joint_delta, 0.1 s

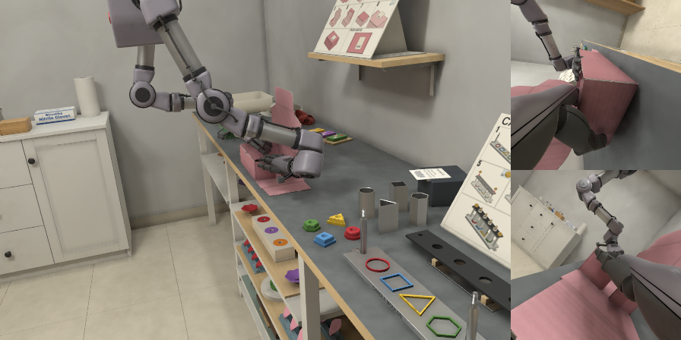R joints 15 10 53 73 -99 -119, 352 -164 798, -10 51 -85, -23 82 52, 29, tips 56 104 74, 30 142 98, 5 153 102, -20 145 98, -45 123 84. L joints -21 -8 104 48 -53 -126, 374 100 837, 69 -5 -72, -4 99 -11, 40, tips 15 -29 125, 24 -89 126, 5 -80 125, -13 -71 121, -31 -59 109. Torso joints 598. Base. Camera 49 -1466 1318, 17 93 -33, 98 -21 -8

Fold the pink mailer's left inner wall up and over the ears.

R498494498482509505497i499493507m500500500r500500499l501496504 L498498499487502499496t500496500i500500500m500501500r500500501l500501500 T499 B500500500
